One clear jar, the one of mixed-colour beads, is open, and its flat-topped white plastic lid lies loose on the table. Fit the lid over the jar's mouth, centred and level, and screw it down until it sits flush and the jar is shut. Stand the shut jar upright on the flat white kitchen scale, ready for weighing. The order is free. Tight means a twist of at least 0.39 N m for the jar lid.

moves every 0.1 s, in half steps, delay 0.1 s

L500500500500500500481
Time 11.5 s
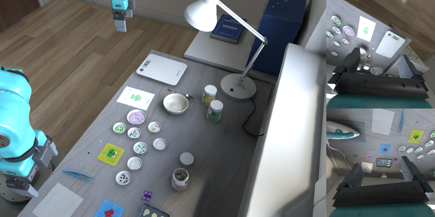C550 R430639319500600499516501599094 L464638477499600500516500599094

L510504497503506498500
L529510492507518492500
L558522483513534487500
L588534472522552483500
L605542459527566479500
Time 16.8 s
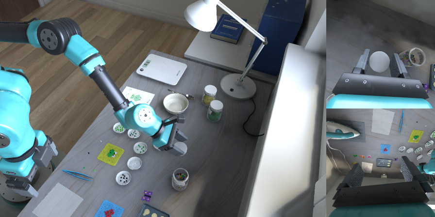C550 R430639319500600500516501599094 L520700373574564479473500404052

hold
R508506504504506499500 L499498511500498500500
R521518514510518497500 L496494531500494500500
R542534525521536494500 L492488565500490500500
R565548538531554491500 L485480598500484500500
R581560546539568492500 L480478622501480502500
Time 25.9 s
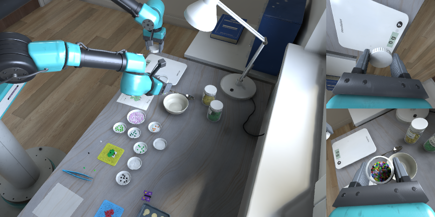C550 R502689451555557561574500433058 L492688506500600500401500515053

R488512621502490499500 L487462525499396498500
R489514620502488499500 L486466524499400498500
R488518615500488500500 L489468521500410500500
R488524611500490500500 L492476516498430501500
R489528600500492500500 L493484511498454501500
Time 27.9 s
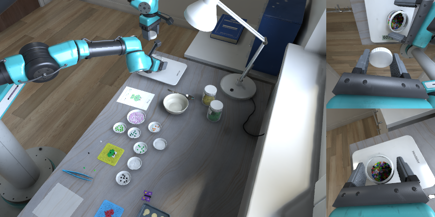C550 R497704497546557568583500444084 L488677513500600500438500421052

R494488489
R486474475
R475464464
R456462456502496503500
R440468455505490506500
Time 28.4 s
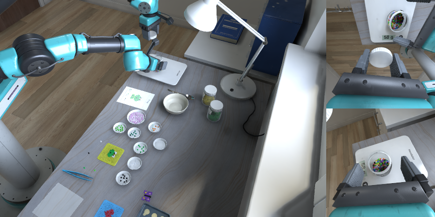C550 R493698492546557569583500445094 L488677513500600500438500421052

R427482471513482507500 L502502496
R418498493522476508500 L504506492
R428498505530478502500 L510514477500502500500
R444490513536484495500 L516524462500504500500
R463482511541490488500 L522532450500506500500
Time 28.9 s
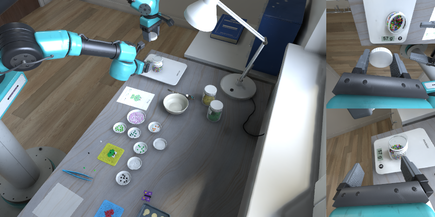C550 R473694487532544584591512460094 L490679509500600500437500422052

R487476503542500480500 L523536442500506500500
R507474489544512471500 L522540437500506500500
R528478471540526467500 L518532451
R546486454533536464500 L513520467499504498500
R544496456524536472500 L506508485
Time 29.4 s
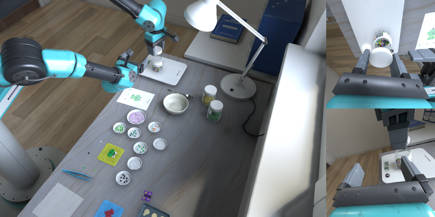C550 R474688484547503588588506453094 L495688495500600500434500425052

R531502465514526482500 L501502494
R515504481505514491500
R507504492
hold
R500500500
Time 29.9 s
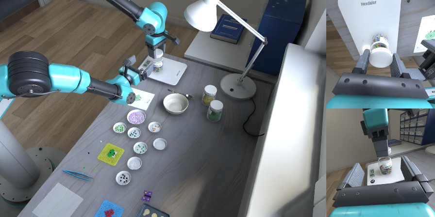C550 R480689479560490579580500440094 L495689494500600500433500426052

L500502500501500502500
L501504502508500507500
L503508500513500513500
L504510499515500516500
L504512499516500518500
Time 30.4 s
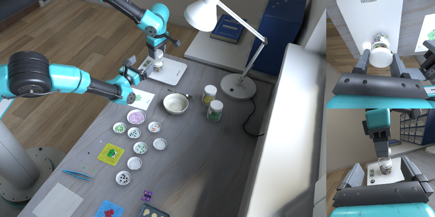C550 R480689478560489579580500440094 L496690494494600506433500426052

L503514500511500511500
L501514502505500506500
L498508504
L497506502
L495502504
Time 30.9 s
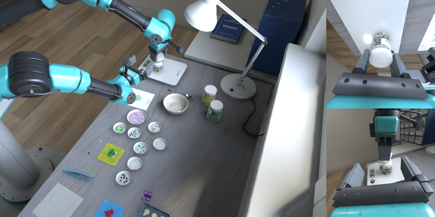C550 R480689479560489579580500440094 L496693494486598513433500426052

L494502505
L495500506498500497500
L495502504494500492500
L497504502490500487500
L498504501487500487500
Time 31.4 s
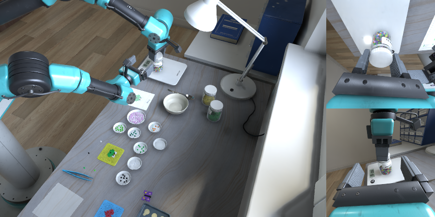C550 R480689479560489579580500440094 L495694495490599510433500426052

L500506500487500487500
L500508500490500490500
L500508500494500492500
L500506500496500495500
L502506499498500497500
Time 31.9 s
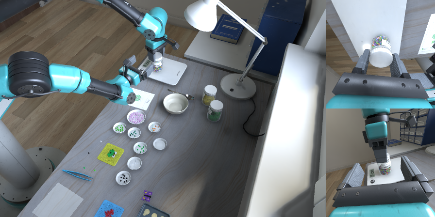C550 R480689479560489579580500440094 L495695496499600501433500426052

hold
L500506500
hold
hold
hold
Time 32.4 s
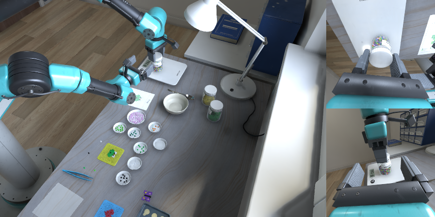C550 R480689478560489579580500440094 L495695496500600500433500426052

L500508500
L502510499500502500500
L502514499500512500500
L502518499500528500500
L500518500500556500500
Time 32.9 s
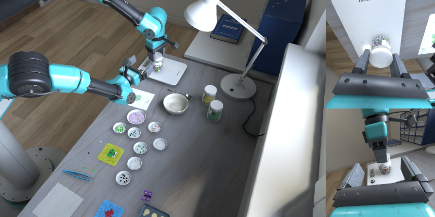C550 R480689479560489579580500440094 L495695496500600500428500430052

L500520500500578500500
L500520500500592500500
L500520500502598499500
L500520500502600499500
L499520498500600500500
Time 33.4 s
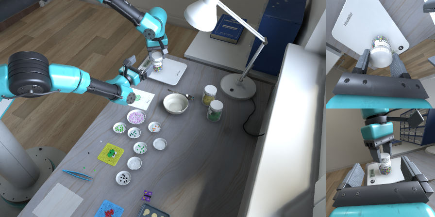C550 R480689478560489579580500440094 L495695496500600500400500501052

L499520498500600500500
L499520498502600499500
L499518498502598499500
L499516498500594500500
L499506498501574502500
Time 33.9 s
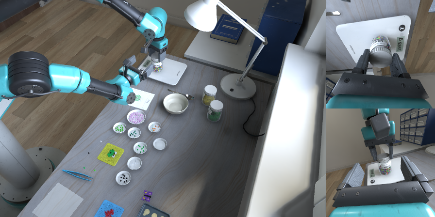C550 R480689479560489579580500440094 L495695495500600500440500580052

L496492498501552502500
L494464495500528500500
L489438493500512500500
L482426486
L478426482500502500500
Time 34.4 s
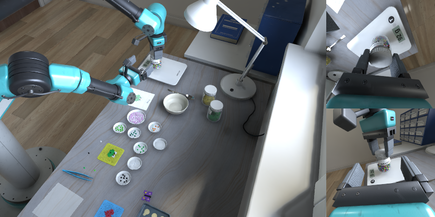C550 R480689479560489579580500440094 L494686494500600500470500595052

L479442483500502500500
L484466489
L492482493
L498494497500502500500
hold
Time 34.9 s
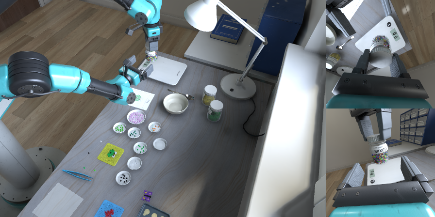C550 R480689479560489579580500440094 L490675491500600500471500596052

L500500500
R501500502
R509498511
R518498524500500500491
R531496539
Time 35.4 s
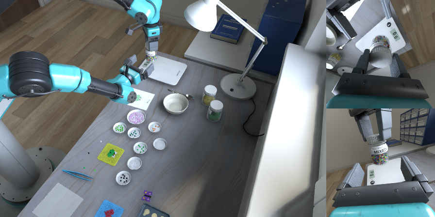C550 R482688481560489579580500440091 L489675491500600500471500596052

R541494552
R540490555
R534492547500500500461
R523496530
R514498517
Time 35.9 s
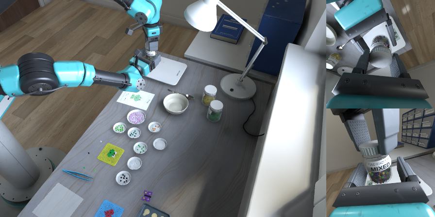C550 R491687493560489580580500440067 L490675491500600500471500596052

hold
hold
hold
hold
L498500501501502502500
L498500501501510502500
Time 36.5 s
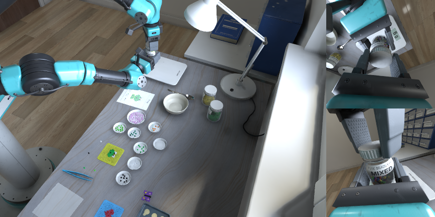C550 R491687494560489580580500440056 L490675491501600500472501596052

L498502501501530502500
L498502501501554502500
L497502500501578502500
L496500501501594502500
L498500501501602502500
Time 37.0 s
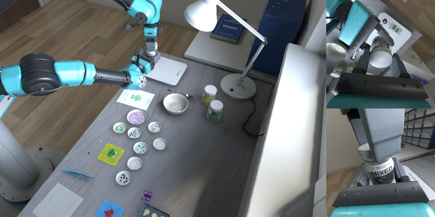C550 R491687494560489580580500440056 L490675490501600500528500596052

L498502501501604502500
R503500498 L498502501503604500500
L497500502503604500500
L497500502501604502500
L497502502501604502500
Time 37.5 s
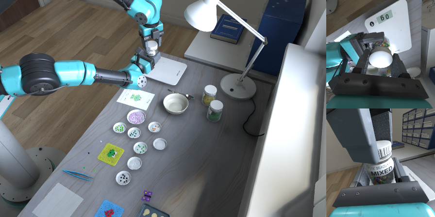C550 R492687495560490580580499440056 L490675490501600500595500532052

L497502502501604502500
L497500502501604502500
L498500501501600502500
L498500501501594502500
L497500502501582502500
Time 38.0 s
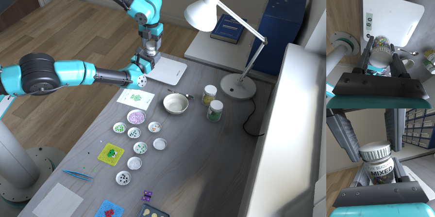C550 R492687495560490580580500440056 L490676490500600500582500442052

L497500502500572500500
L497500502501566502500
L498500501501558502500
L498500501501546502500
L498500501501532502500
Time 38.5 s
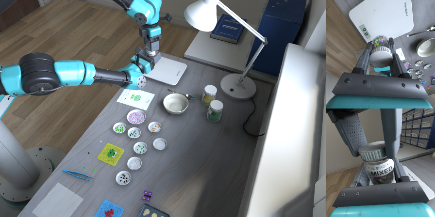C550 R492687494562489578579499438056 L490676491501600500542500409053

L497500502500518503500
L496500501500510503500
hold
hold
R502500499501496502538
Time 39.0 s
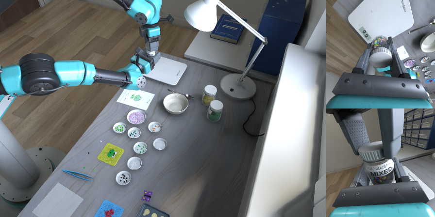C550 R492687494561489578579499438056 L490676491500600500536500407052

hold
hold
hold
hold
hold
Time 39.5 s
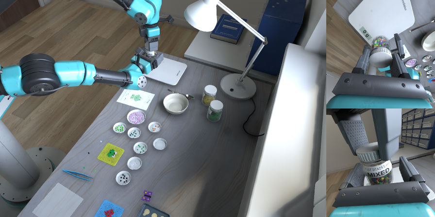C550 R492687494560489579580500440094 L489676491500600500534500406052

hold
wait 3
R498500497
R494502492
R486504478 L507504502500498500500
R472506461 L516514505500496500500
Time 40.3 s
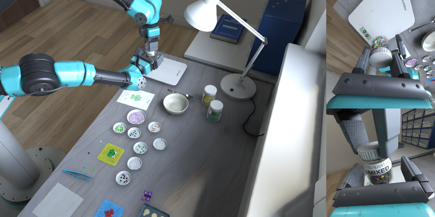C550 R490687492560489579580500440094 L490676491500600500535500406052

R461504447 L532530508500490500500
R452504438 L549548515500484500500
R452500436 L553558517500482500500
R452490438 L547562514500484497500
R459486448 L531556511500490497500
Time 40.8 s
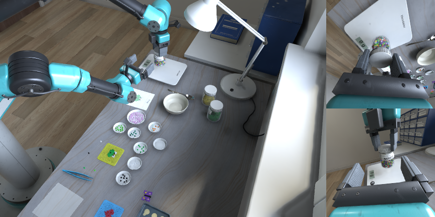C550 R478687476560489579580500439094 L501689494500600500546500411052

R472486464 L515544506
R484492479 L504530502
R494496492 L500516500
L500506500
R500500500 L500504500
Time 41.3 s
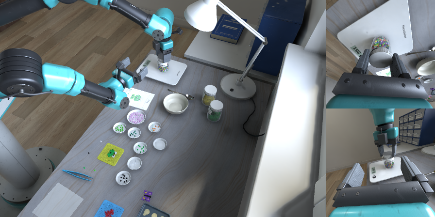C550 R474685470560489579580500440094 L503696495500600500548500412052

hold
hold
hold
L500504500500500500533
hold
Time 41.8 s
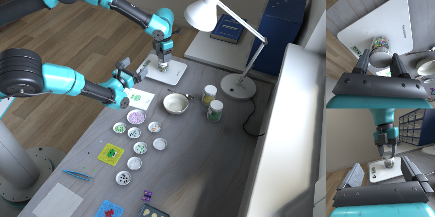C550 R474685470560489579580500440094 L503696495500600500548500412053

hold
hold
hold
hold
hold
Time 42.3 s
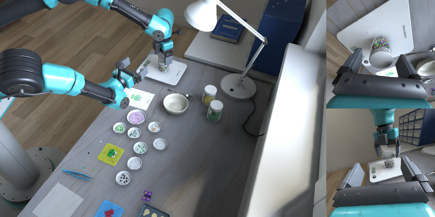C550 R474685470560489579580500440094 L503696495500600500548500412085

hold
hold
L500498500
L500496500
L500492500
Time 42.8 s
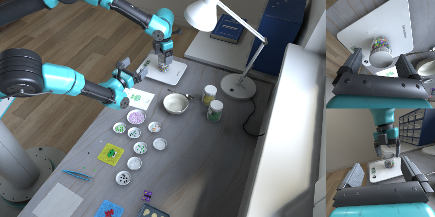C550 R474685470560489579580500440094 L503696495500600500548500412085

L497480500
L494466499
L478454497
L455448494
L434444493
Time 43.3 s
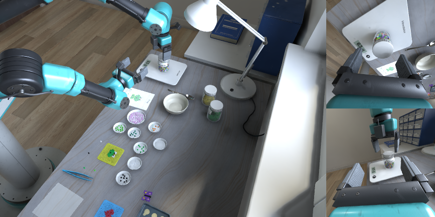C550 R474685470560489579580500440094 L498686495501600500548500412085

L417448491
L421456493
L442470494
L466484496
hold
